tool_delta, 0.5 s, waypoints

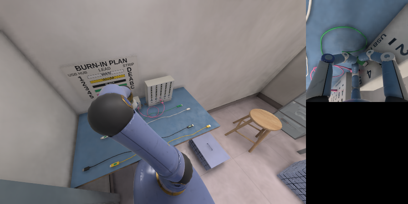R -145 603 473, 3 97 25, -39 -22 89, 10, tips 0 -10 130, 14 4 133, -14 3 132. Base. Camera 1419, 0 73 69, 100 0 0

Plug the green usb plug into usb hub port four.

R499507494495510502490t500501499i490499495m509500496 B500500500
